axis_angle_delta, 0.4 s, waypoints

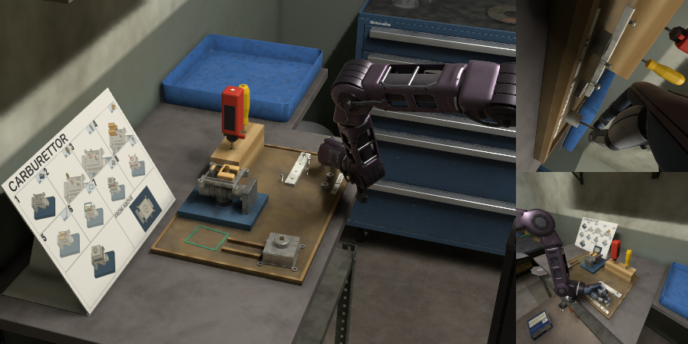R -225 -575 952, -95 -14 -28, 15 -99 1, 0, tips 13 33 105, 13 47 106, 5 36 56, -8 35 50, -18 34 45. Base. Camera 1495 -35 2002, -78 -34 -53, -40 91 1

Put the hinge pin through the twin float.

position: 0.4 -0.2 3.0; rotation: 0.30 -0.95 0.01 1.3; thumb: 0.1 0.8 -0.2; index: 0.1 -0.8 -0.3; middle: 0.0 0.0 0.0; ring: 0.0 0.0 0.1; little: 0.0 0.0 0.1
base: 0.0 0.0 0.0
